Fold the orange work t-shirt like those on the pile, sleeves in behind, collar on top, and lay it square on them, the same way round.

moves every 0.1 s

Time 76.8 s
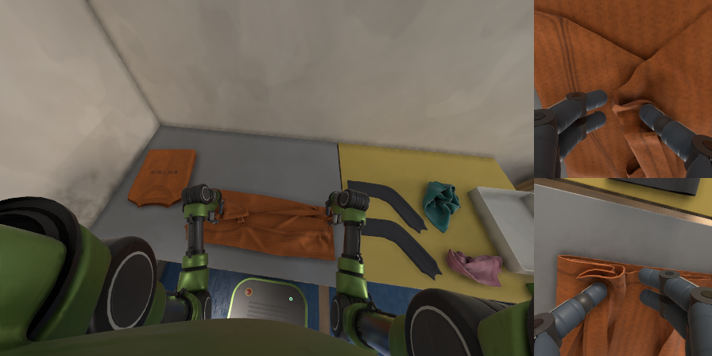C556 R576709332498599483515483403032t500475645i512524647m488524647e561660240 L446706333497598479535521591032t500525646i512476647m488476647e451660243 E508556

R500499495494500501500t500496500i500505500m500504500 L499499495492499501500t500504500i500496500m500496500
R500498494494500501500t500496500m500504500 L499499495492499501500i500497500m500497500
R500498494494500501500t500495500i500505500m500504500 L499499495492499502500t500504500i500496500m500496500
R500498493494500501500t500495500m500503500 L499499493493499501500
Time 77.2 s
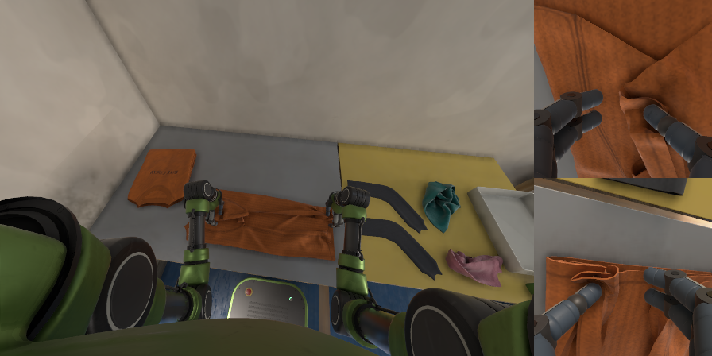C556 R576708330497597476515477404040t500470645i512528647m488528647e561660242 L446706331496595470533530589039t500529646i512473647m488472647e450660247 E508556

R500499492 L499499490
R499499491498500500500t500498500 L498499485498500500500
R499500490 L497500482i500499500m500499500
R499500489 L497499481
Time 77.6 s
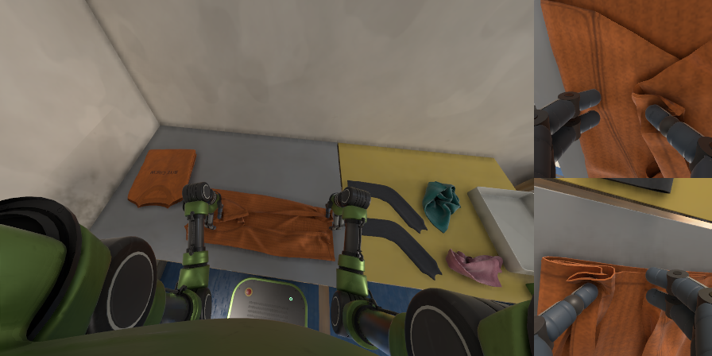C556 R576708327496596473515474405046t500467645i512530647m488530647e561660242 L445706326496594466533533588043t500531646i512470647m488470647e451660245 E508556

R499500489t500501500 L498500481
R498499490 L498500482
R498500490 L498500482
R499500490t500502500 L498499482
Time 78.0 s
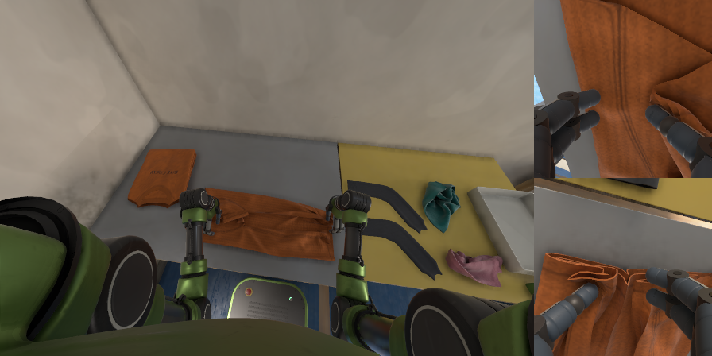C556 R575708323496596473515474405045t500467645i512530647m488530647e560660239 L444706319496594466533533588044t500531646i512470647m488470647e452659239 E508556

R499500490 L498499482
R499499490 L497500482
R499499490 L497500482
R499499490 L498499482
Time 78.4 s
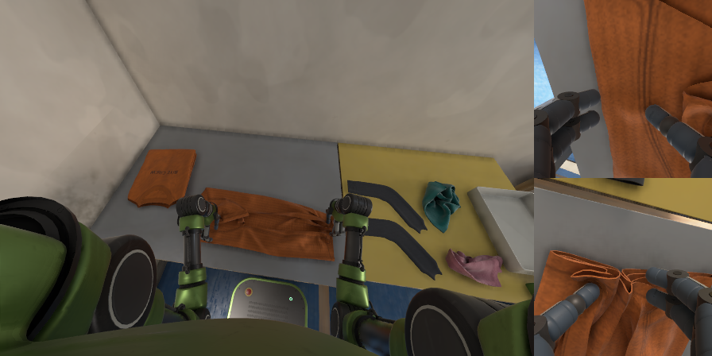C556 R575708321496596473515474405044t500468645i512530647m488530647e560660235 L443706314496594466533533588044t500531646i512470647m488470647e453658233 E508556

R499499491t500501501 L498498487
R499496493 L499496491
R499491493t500501500 L499492495
R499486493 L500487496
